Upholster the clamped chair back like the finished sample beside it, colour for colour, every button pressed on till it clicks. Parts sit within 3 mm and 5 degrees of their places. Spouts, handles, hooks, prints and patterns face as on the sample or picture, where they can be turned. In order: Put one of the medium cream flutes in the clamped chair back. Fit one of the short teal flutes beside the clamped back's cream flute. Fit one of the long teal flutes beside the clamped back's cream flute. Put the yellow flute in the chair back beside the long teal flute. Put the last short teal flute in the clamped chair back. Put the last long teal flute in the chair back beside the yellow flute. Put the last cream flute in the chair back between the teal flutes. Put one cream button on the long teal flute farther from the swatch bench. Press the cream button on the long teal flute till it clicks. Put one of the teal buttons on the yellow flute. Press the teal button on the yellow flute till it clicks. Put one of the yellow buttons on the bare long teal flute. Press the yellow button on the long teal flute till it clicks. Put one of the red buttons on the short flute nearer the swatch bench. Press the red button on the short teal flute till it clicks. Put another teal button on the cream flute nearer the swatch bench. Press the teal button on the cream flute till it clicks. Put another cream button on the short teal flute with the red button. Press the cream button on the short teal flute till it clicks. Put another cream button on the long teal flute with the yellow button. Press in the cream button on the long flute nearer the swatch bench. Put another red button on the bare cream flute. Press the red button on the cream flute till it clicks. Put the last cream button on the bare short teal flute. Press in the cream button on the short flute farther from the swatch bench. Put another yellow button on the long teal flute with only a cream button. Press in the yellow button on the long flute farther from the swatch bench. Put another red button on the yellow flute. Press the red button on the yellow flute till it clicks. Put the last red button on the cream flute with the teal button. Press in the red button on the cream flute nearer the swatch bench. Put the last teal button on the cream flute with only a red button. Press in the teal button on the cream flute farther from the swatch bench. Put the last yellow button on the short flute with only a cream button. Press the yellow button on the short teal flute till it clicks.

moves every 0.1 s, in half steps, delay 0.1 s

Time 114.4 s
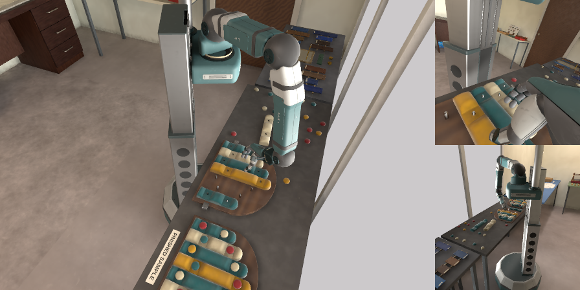C548 R534728432457590498491498600057t515511625i521583626m504583625e544599425

R574500596503450501500
R575502595503450501500
R576502592501450502500
R576504592501450502500
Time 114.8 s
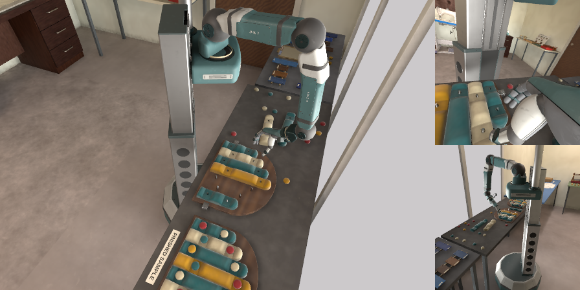C548 R551728453459589482455497589057t515511625i521583626m504583625e567597447

R579506593501452502500
R579506590501454502500
R578508591500458500500
R578508591500460500500
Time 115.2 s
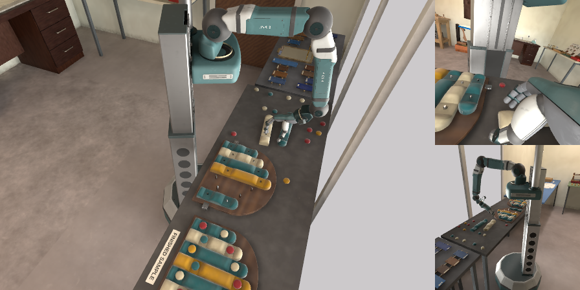C548 R568729473467589468426496567057t515511625i521583626m504583625e581600475

R577510594501462502500
R571510591501466502500
R565512585500472500500
R550510568500478500500
